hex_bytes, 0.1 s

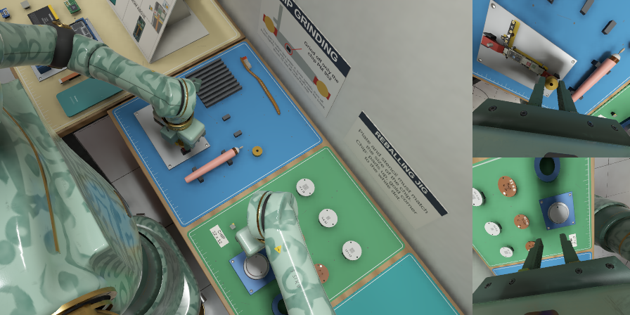R 82 873 166, 1 100 0, -84 1 -54, 34. L -99 934 413, -1 100 0, 80 1 -60, 25. Base. Camera 990, 3 93 37, 100 -3 0

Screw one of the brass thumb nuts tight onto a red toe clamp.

800800800800800800B067F67F9800800800800FFF800800800
